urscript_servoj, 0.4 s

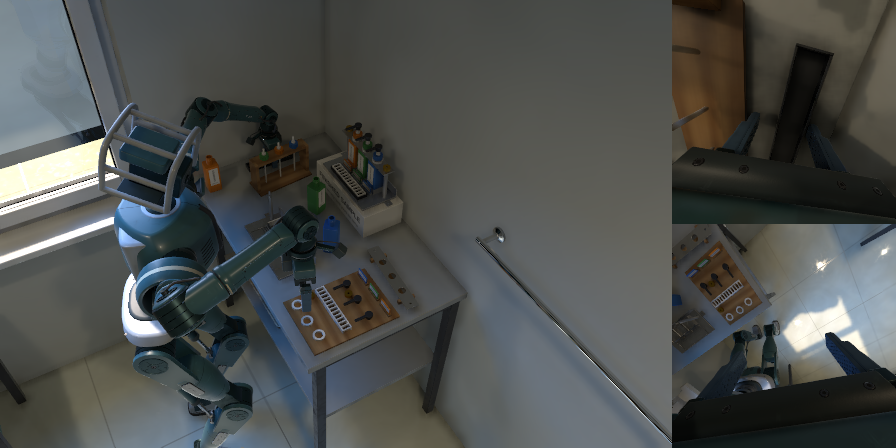R joints -9 134 36 96 -44 103 -151, 362 -316 472, 0 0 -100, 0 -100 0, 110. L joints 92 79 -129 55 -66 60 -12, 345 678 23, 0 0 -100, -32 95 0, 66. Torso joints 408. Base. Camera 280 -1239 1640, 12 68 -72, 99 -16 1
servoj([-0.1602, 2.3350, 0.6236, 1.6687, -0.7592, 1.7907, -2.6358]) # right
rq_move(0) # right
servoj([1.6022, 1.3753, -2.2552, 0.9640, -1.1535, 1.0537, -0.2033]) # left
rq_move(103) # left
set_torso([0.408])
set_base([0.000, 0.000, 0.0000])

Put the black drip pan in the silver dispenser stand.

servoj([1.6017, 1.3749, -2.2540, 0.9629, -1.1535, 1.0547, -0.2124]) # left
rq_move(175) # left
